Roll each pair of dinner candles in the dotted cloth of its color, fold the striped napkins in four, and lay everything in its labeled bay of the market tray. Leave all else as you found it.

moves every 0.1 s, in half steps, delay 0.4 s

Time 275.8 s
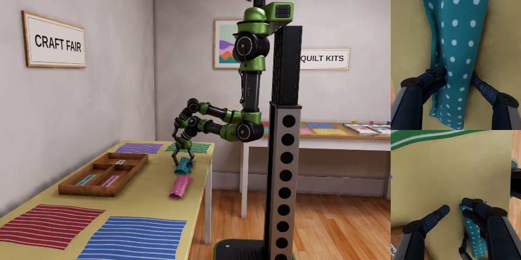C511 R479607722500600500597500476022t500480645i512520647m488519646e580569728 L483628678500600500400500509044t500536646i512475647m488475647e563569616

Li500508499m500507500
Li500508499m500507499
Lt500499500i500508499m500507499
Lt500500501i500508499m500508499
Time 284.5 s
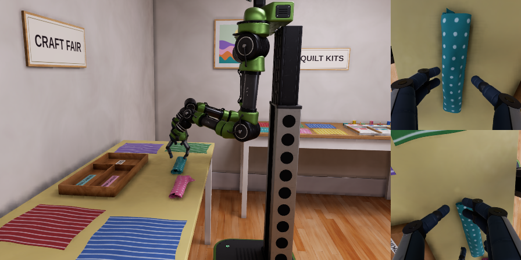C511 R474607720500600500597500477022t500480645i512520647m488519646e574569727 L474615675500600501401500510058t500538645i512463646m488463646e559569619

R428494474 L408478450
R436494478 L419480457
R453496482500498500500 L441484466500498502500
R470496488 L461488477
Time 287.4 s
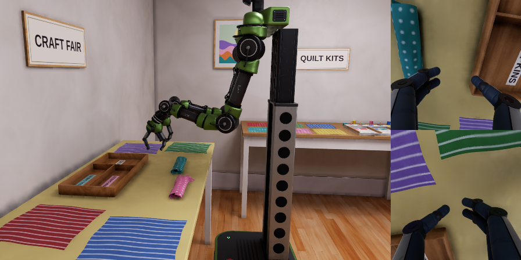C511 R451606740500600501598500479022t500480645i512520647m488519646e552567749 L444606687500600500400500507058t500538645i512463646m488463646e541566652

B494432499
B495433499
B496435499
B495439499
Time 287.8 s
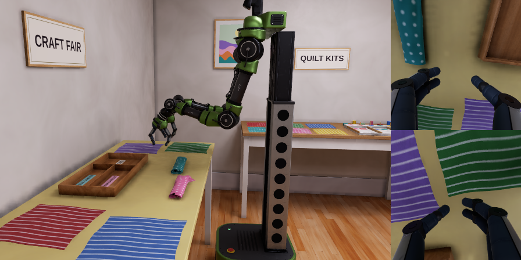C511 R456606769500600500598500479022t500480645i512520647m488519646e556567777 L448606716500600500400500507058t500538645i512463646m488463646e545566680

B495444500
L502498498 B496450500
B497456500
B497463499
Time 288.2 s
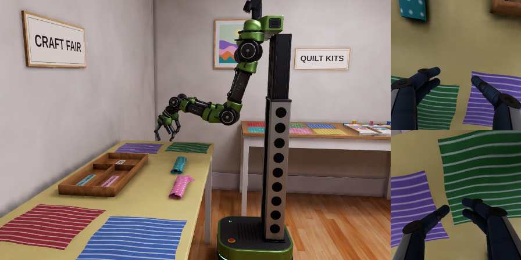C511 R460606799500600500598500479022t500480645i512520647m488519646e560567806 L452606745500600500400500508058t500538645i512463646m488463646e549566709

B498470500
B498479500
B499488500
hold
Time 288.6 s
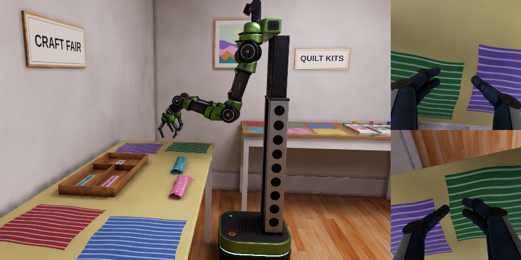C511 R463606820500600500598500479022t500480645i512520647m488519646e564567828 L456606766500600500400500508058t500538645i512463646m488463646e553566731

hold
R501498496
hold
hold
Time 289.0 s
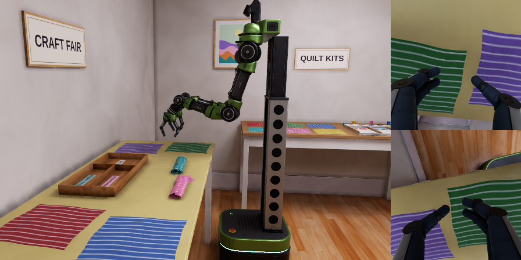C511 R464606828500600500598500479022t500480645i512520647m488519646e565567838 L457606774500600500400500508058t500538645i512463646m488463646e554566741

R502506502 L503506504t500499500i500501500m500501500
R502514498500498500500 L500514502t500490500i500510500m500510500
R499526492 L500526498500502498500t500488500i500512500m500512500
R498536488500496498500 L498536498t500488500i500512500m500512500
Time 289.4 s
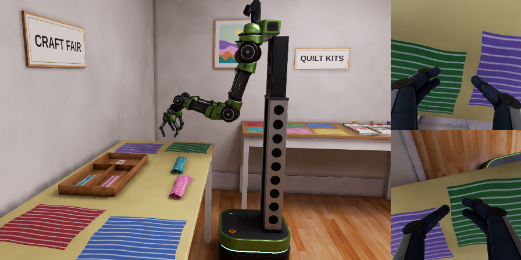C511 R464606826500600501598500479022t500480645i512520647m488519646e565567838 L457606773500600500400500508058t500538645i512463646m488463646e554566741

R498542486500496498500 L498540498500504498500
R498542488500496498500 L498542500i500502500m500502500
R498542488498496498500 L498542500500504498500t500498500i500502500m500502500
R498542488498496498500 L498542500t500496500i500504500m500504500
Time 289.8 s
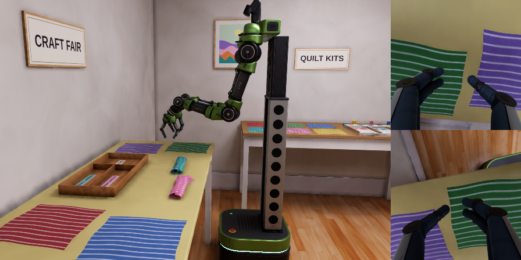C511 R464609826501600500598500480022t500480645i512520647m488519646e565567838 L456609773500600500400500508040t500529645i512472646m488472646e554566741

R498538488500496500500 L498538500500502498500
R499534490500496500500 L498534500i500502500m500502500
R501526494 L500524500500502500500t500494498i500505499m500505499
R501518496 L500516500500502500500t500499500i500501500m500501500
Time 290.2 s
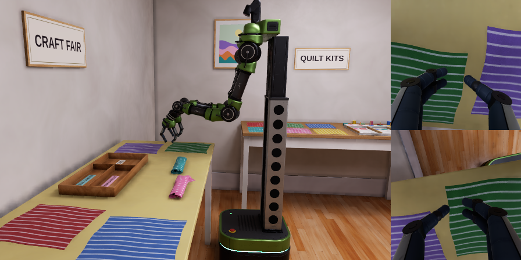C511 R463617824502600500598498482022t500480645i512520647m488519646e565567837 L456617773502600500401502510030t500524645i512476646m488477646e553565741

Lt500496499i500504499m500504499
Lt500503502i500499501m500499501
Lt500502501
Lt500503501
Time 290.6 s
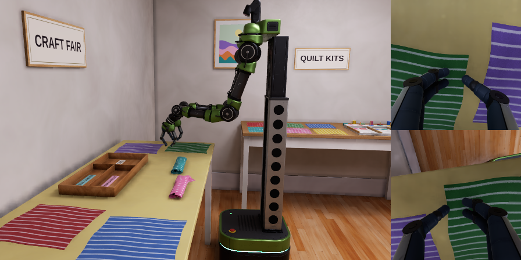C511 R463623822502600500599498484022t500480645i512520647m488519646e564566837 L455623773503600500401503511020t500518644i512481646m488481646e553565741

hold
hold
hold
R502498498
hold
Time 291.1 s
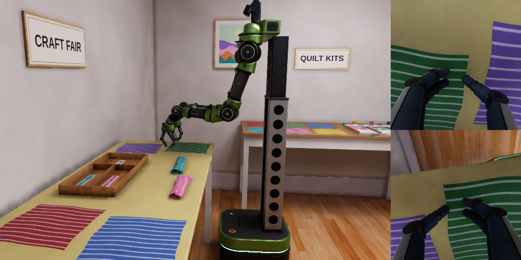C511 R463624822502600500599498484022t500480645i512520647m488519646e564566837 L455623773503600500401503512023t500520646i512480647m488481647e552565741

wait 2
R502508500 L502508500
R502518502 L502518500
R502524502 L502526500
R503526504 L502526500
R502520502 L502520500
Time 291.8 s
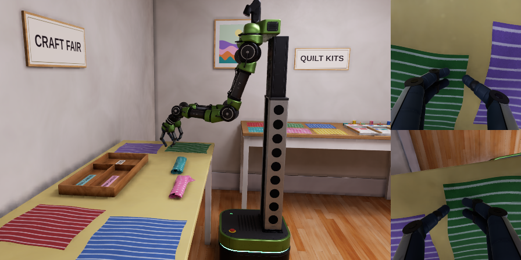C511 R463624822502600500599498484022t500480645i512520647m488519646e564566837 L455624773503600500401503512023t500521646i512480647m488481647e552565741

R502514502 L502514500
hold
L502504500
hold
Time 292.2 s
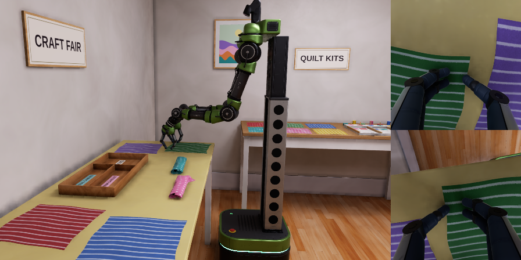C511 R463628822502600500599498484022t500480645i512520647m488519646e564566837 L455628773503600500401503512023t500521646i512480647m488481647e552565742

Rt500499501
hold
Rt500503501i500496500m500496500 Lt500497501i500505500m500505500
Rt500504500i500495500 Lt500496501
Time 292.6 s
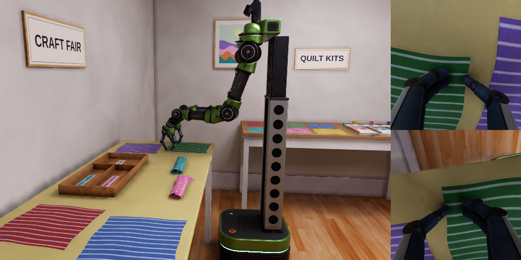C511 R463629822502600500599498484022t500480645i512520647m488519646e564566837 L455629773502600500401502512022t500520645i512480647m488481647e552565742

Rt500505500i500495500m500496500 Li500506500m500506500
Rt500505500i500495500m500496500 Lt500495500i500506500m500506500
Rt500505500i500495500m500496500 Lt500494500i500506500m500506500
Rt500504500i500495500m500496500 Li500506500m500506500
Rt500504500i500495500m500495500 Lt500495500i500506500m500506500
Rt500504500i500494500 Lt500495500i500506500m500506500
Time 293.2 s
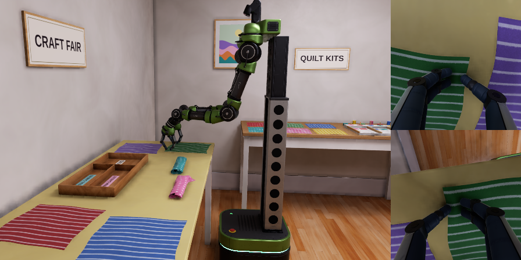C511 R463629823502600500599498484014t500484645i512515647m488515646e564566837 L455629774502600500401502512013t500516646i512486647m488486647e552565742

Rt500504501i500494500m500495500 Lt500495500i500506499m500506499
Rt500504501i500494500m500495500 Lt500495500i500507499m500506499
Rt500504500i500494499m500495500 Lt500495500i500507499m500505500
Rt500501500i500493499m500495500 Lt500495500m500504500
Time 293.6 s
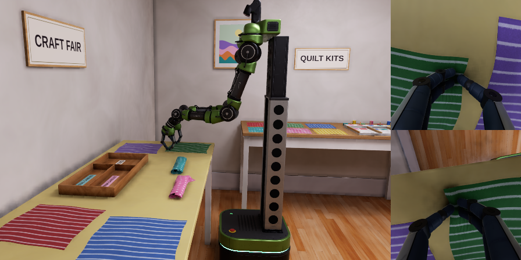C511 R463629823502600500599498484005t500489645i512510647m488511646e564566837 L455629774502600500401502512002t500510645i512491647m488491647e552565742

Ri500497499m500494500 Lt500496498i500503498m500503498
Rt500503499i500497498m500498499 Lt500489495i500509496m500509496
Rt500509496i500492496m500494497 Lt500484491i500514493m500514493
Rt500515493i500487494m500490495 Lt500483491i500515493m500515493
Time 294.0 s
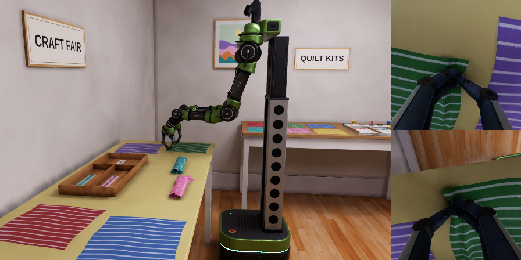C511 R463628822502600500599498484000t500492646i512507648m488507647e564566837 L455629774502600500401502512000t500506646i512497647m488496647e552565742

Rt500518491i500485493m500487494
Li500513494
Rm500488494
hold
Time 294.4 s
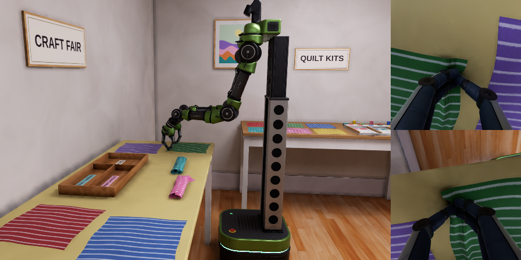C511 R463628822502600500599498484000t500492646i512506647m488505647e564566837 L455629774502600500401502512000t500504645i512498647m488498647e552565742

hold
L502500498t500488493i500509495m500509495
L502496498t500500497i500497498m500497498
L502490498t500515500i500485500m500485500
L502484500500500502500t500520501i500485500m500481500
L504480499i500482501m500482501
L508482499500500502500
L510486497500500502500
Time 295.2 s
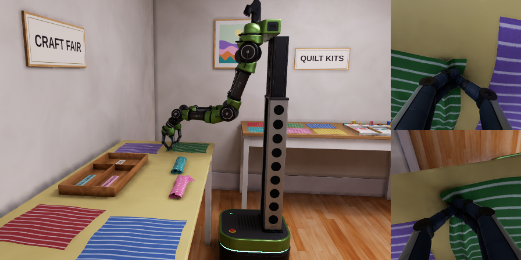C511 R463628822502600500599498484000t500494645i512504647m488503646e564566837 L455629773503600500401503512000t500504644i512498646m488498646e552565742

L510488497501500504500
L508492497
L506494497
hold
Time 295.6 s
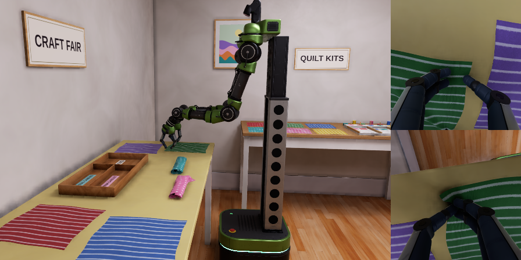C511 R463628822502600500599498484000t500494645i512504647m488503646e564566837 L456626773502600500401502512027t500523645i512480646m488479646e554565741

hold
hold
L500504502
L501508506
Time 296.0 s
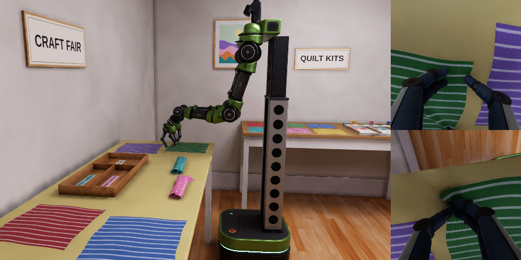C511 R463628822502600500599498484000t500494645i512504647m488503646e564566837 L457624773500600500401500512029t500524645i512478646m488478646e555566740

L499514508
L499516508
L499516508
L499514508
L499512506
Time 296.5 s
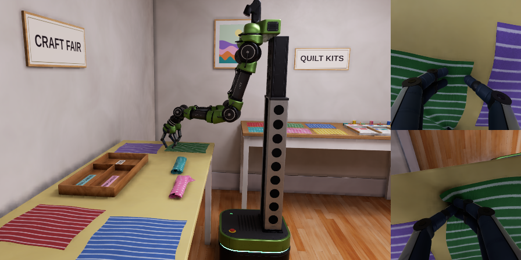C511 R463628822502600500599498484000t500494645i512504647m488503646e564566837 L457625773500600500401500512029t500524645i512478646m488478646e555566741

L501508504
hold
hold
hold
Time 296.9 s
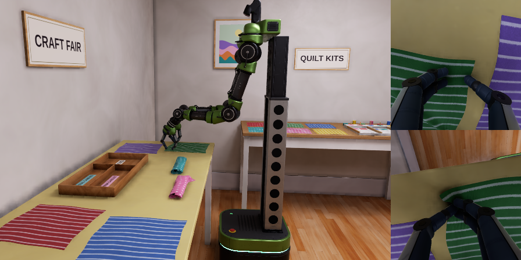C511 R463628822502600500599498484000t500494645i512504647m488503646e564566837 L456628774500600500401500512029t500524645i512478646m488478646e554566741

Lt500496500i500504500m500504500
hold
Lt500496500i500504500m500504500
Lt500496500i500504500m500504500
Lt500496500i500504500m500504500
Lt500496500i500504500m500504500
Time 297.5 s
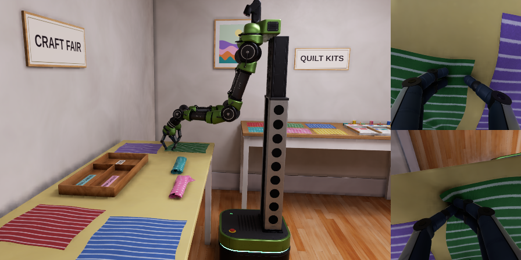C511 R463628822502600500599498484000t500494645i512504647m488503646e564566837 L456629775500600500401500512028t500523645i512478646m488478646e554565741

Lt500496500i500504500m500504500
Lt500496500i500505500m500504500
Lt500496500m500504500
Lt500496500i500505500m500505500
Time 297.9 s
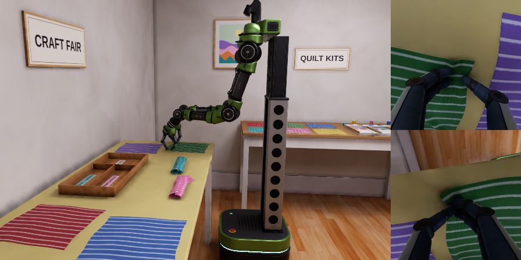C511 R463628822502600500599498484000t500494645i512504647m488503646e564566837 L456629775500600500401500512017t500518645i512483646m488484646e554565741

Lt500495500i500505500m500505500
Lt500495500i500505500m500505500
Lt500495500i500506500m500505500
Lt500495500i500506500m500505500
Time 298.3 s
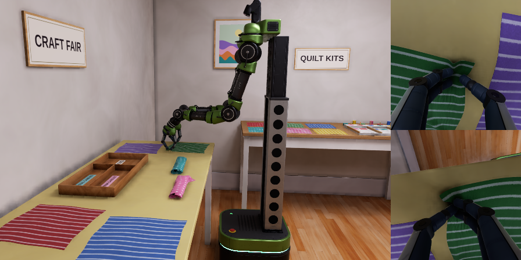C511 R463628822502600500599498484000t500494645i512504647m488503646e564566837 L456629775500600500401500512011t500515645i512487647m488487646e554565741

Lt500494500i500506500m500505500
Lt500494500i500506500m500505500
Lt500494500i500506500m500504500
Lt500496498i500503499m500502499
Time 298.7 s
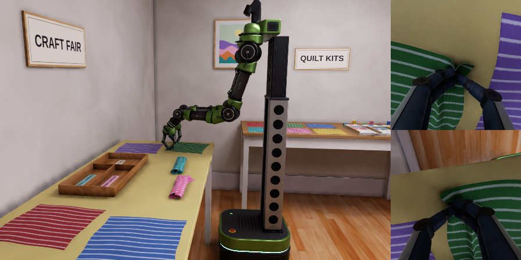C511 R463628822502600500599498484000t500494645i512504647m488503646e564566837 L456629775500600500401500512002t500511646i512490647m488493647e554565741

Lt500492496i500506497m500506497
Lt500489495i500509496m500509496
hold
hold
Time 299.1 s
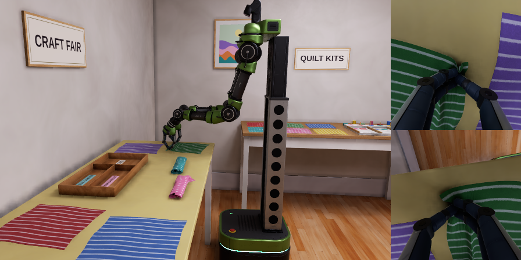C511 R463628822502600500599498484000t500494645i512504647m488503646e564566837 L456628775500600500401500512000t500506647i512496648m488497647e554565741

Li500507497
hold
hold
L502498498t500494497i500504498m500505498
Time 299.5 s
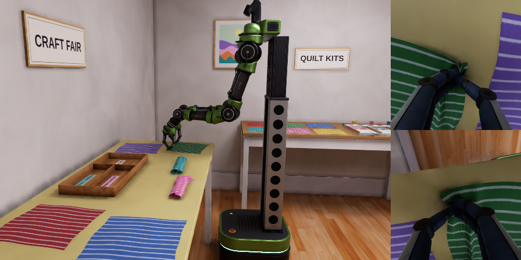C511 R463628822502600500599498484000t500494645i512504647m488503646e564566837 L456629775500600500401500512000t500504646i512497647m488498647e554565741

L502494498t500506499i500493500m500493500
L502486498500498500500t500518499i500485499m500485499
L502480498500494500500t500519500i500479500m500480500
L501482496500486500500t500518500i500480500m500480500
L501486496500476500500
L501490496500468500500
L499492496500466500500
L499494494500466500500t500501500
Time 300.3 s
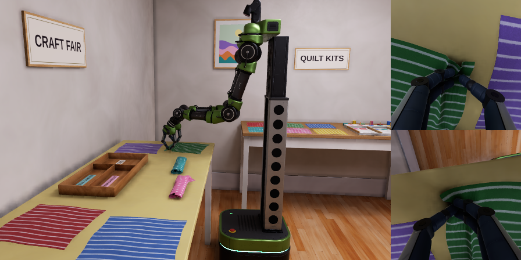C511 R463628822502600500599498484000t500495645i512504647m488503646e564566837 L456627775500600500401500510014t500518645i512486646m488487646e554566741

L499494494498466500500
L499494494498468500500
L499494496500472500500
L502494498500480500500
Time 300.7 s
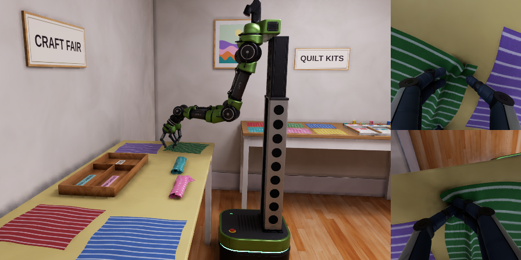C511 R463628822502600500599498484000t500494645i512504647m488503646e564566837 L456625774500600500400500494037t500527645i512473646m488474647e554565742

L502496498500486500500
hold
hold
hold
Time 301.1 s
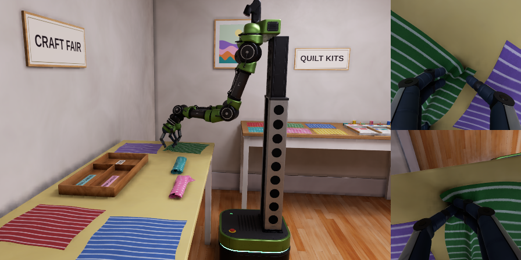C511 R463628822502600500599498484000t500494645i512504647m488503646e564566837 L456624773500600500403500475038t500528645i512473646m488473647e552565743

L499500506500510500500
L498502512500520500500t500497500i500503500m500503500
L497502519500530500500t500498500i500502500m500502500
L497504523500534500500t500497500i500502500m500502500
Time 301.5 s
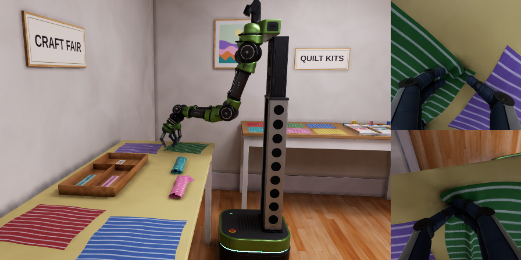C511 R463628822502600500599498484000t500494645i512504647m488503646e564566837 L456624773500600500405500469038t500528645i512473646m488473647e552565744

L496504525500538502500t500500501m500500501
L496504525500538502500m500499500
L497506523500536500500t500501500
L497510519500532500500
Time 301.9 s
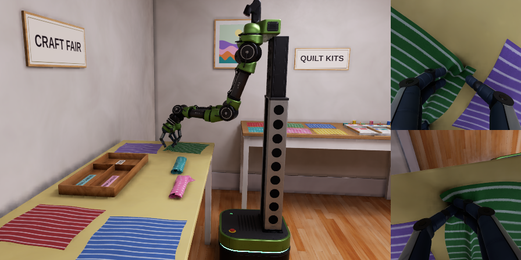C511 R463628822502600500599498484000t500494645i512504647m488503646e564566837 L455624775500600500402500481034t500526645i512475646m488475646e551564744

L498516512500522500500
L499518506
L502516502
L502512502m500501500
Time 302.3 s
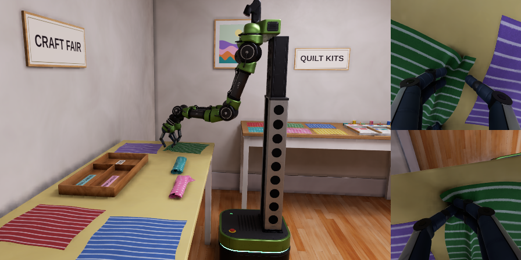C511 R463628822502600500599498484000t500494645i512504647m488503646e564566837 L454625778500600500400500500034t500526646i512475646m488475647e551564744

hold
hold
hold
hold
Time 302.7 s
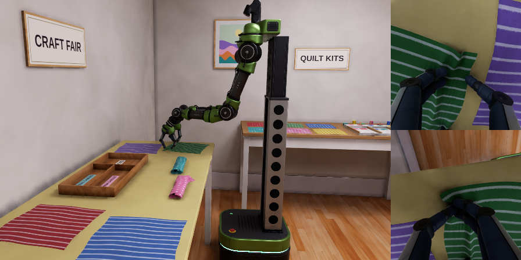C511 R463628822502600500599498484000t500495645i512504647m488503646e564566837 L454628780500600499401500510035t500526645i512475646m488474647e550564744

Lt500495500i500505500m500504500
hold
Lt500495500m500504500
Lt500495500i500504500m500504500
Lt500495500i500504500m500504500
Lt500495500i500504500m500504500
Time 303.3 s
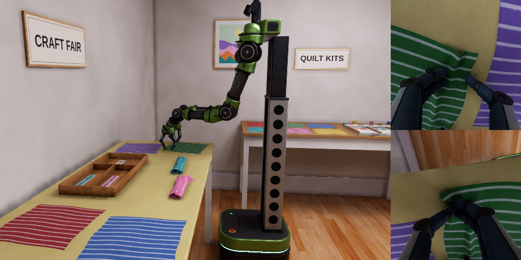C511 R463628822502600500599498484000t500495645i512504647m488503646e564566837 L454629780500600500401500510031t500524645i512477646m488477646e550564744

Lt500495500i500504500m500504500
Lt500495500i500504500m500504500
Lt500495500i500504500m500504500
Lt500495500i500504500m500504500
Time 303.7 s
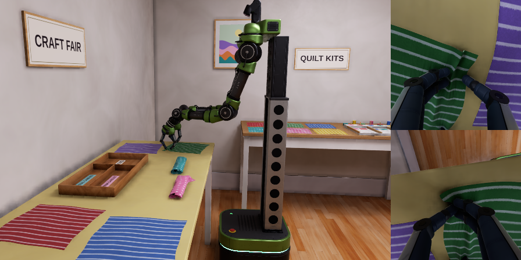C511 R463628822502600500599498484000t500495645i512504647m488503646e564566837 L454629780500600500401500510021t500519645i512482646m488481646e550564744

Lt500495500i500504500m500504500
Lt500495500i500505500m500504500
Lt500495500i500505500m500504500
Lt500495500i500505500m500504500
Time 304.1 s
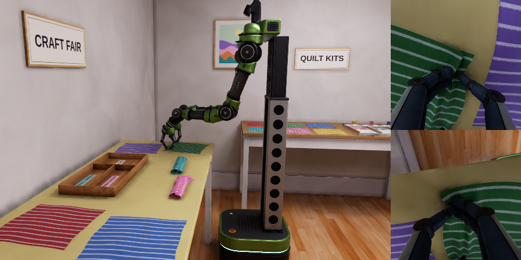C511 R463628822502600500599498484000t500495645i512504647m488503646e564566837 L454629780500600500401500510013t500515646i512485646m488485646e550564744

Lt500495500i500505500m500504500
Lt500494500i500505500m500505500
Lt500494499i500506499m500505500
Lt500498499i500507499m500506500
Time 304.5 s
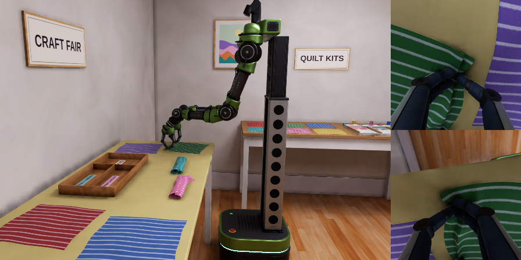C511 R463628822502600500599498484000t500495645i512504647m488503646e564566837 L454629780500600500401500510003t500510646i512490647m488489646e550564744

Li500502499m500507500
Lt500495498i500504498m500503498
Lt500488495i500508496m500507496
Lt500483492i500512494m500510494
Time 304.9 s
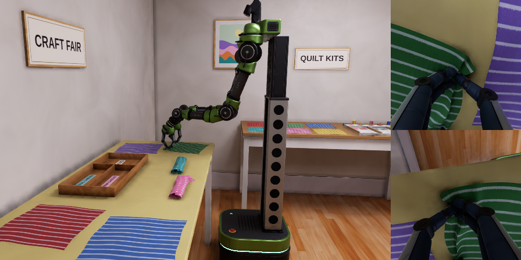C511 R463628822502600500599498484000t500495645i512504647m488503646e564566837 L454628780500600500401500510000t500507647i512492648m488492648e550564744

Lt500481490i500515493m500514494
Lm500513494
hold
hold
R510490499500500502500 L508492497
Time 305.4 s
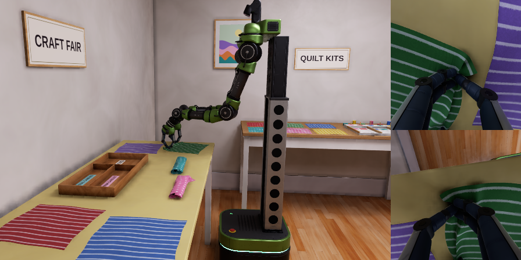C511 R463628822502600500599498484000t500495645i512504647m488503646e564566837 L454628780500600500401500510000t500506646i512493647m488494647e550564744

R520476495501500506500 L515478494
R531464491 L525466490502500502500
R539454488501500508500 L533456489503502506500
R543452488501500508500 L541456488503502508500
R545452487503502510500 L541458488501502508500
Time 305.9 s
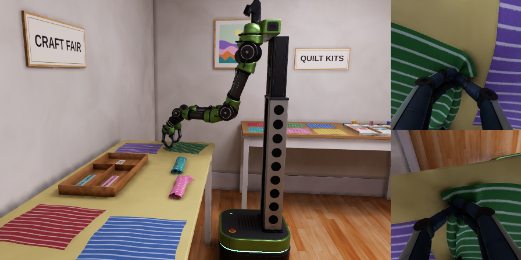C511 R463628822502600500599498484000t500496645i512504647m488502646e564566837 L454628780500600500400500510000t500506646i512494647m488494647e550564744

R541458488503502510500 L537464489501502508500
R535464491503502508500 L531468489503502510500
R527474492501502506500 L523476493
R518482495501502506500 L518484495503500506500
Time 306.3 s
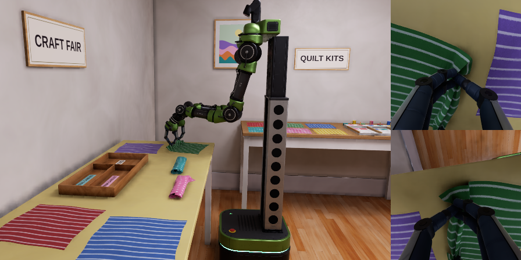C511 R470620821497600500599503484000t500496644i512504647m488502645e572568838 L460621779497600501401497511000t500506646i512494647m488494647e557566741

R512492498
hold
hold
hold
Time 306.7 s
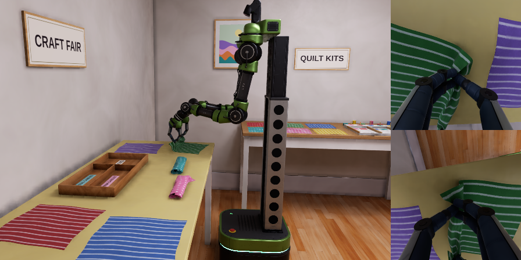C511 R475614819491600502598509483000t500496644i512504647m488502645e580569839 L465616777492600503401491512000t500506646i512494647m488494647e565568738

hold
R502498500
L502498498
hold
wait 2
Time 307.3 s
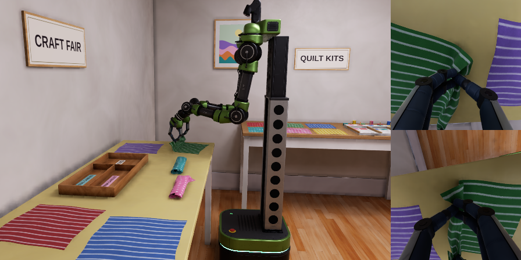C511 R476614819491600502598510483000t500496644i512504647m488502645e581569840 L465615777491600503401491511000t500506646i512494647m488494647e566568737

R510492497 L508492497500502502500
R517484493500502502500 L515486494501502506500
R529472492503502506500 L525476490501502510500
R537464491504504512500 L535468489504504514500
R541460488504504514500 L539464488504504516500
R545462487504504516500 L541466488505504518500
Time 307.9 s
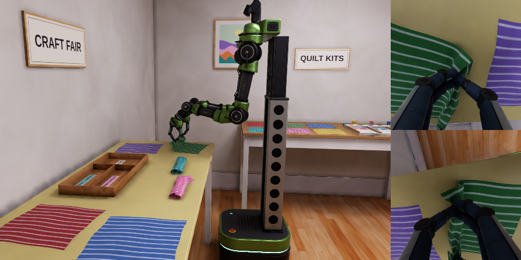C511 R476613819491600502598510483000t500496644i512504647m488502645e581569840 L465615776491600503401490512000t500506646i512494647m488494647e567569737

R543466488504504516500 L539470488505504518500
R543472488504504516500 L539476488505504518500
R543480488502504514500 L536484487504504516500
R543490488502504514500 L538492486504504516500
